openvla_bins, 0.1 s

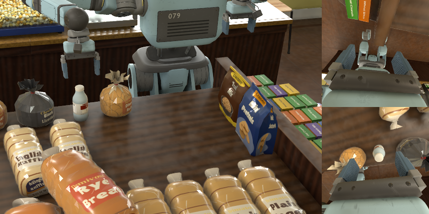R -261 -114 1644, 5 96 27, -95 12 -28, 93. L 291 -295 1885, -4 86 51, -95 12 -28, 94. Camera 941, 4 -86 -51

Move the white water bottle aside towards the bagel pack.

127 129 129 128 128 128 251 128 128 128 128 128 128 255
